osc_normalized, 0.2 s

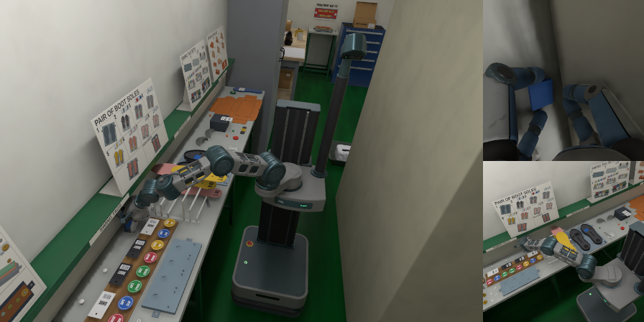R 453 -664 888, -10 -59 -80, -79 -44 42, 41, tips 0 -49 158, 12 0 159, 0 11 158, -50 0 157. Base. Camera 1287 -46 1855, -82 -13 -56, -19 98 5

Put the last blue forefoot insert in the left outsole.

[0.000, 0.000, 0.000, 0.000, 0.000, 0.000, 0.56, 0.000, 0.009, 0.003, 0.000, 0.000, 0.000, 0.000, 0.000, 0.000, 0.012, 0.000, 0.001, 0.000, 0.000, 0.000]
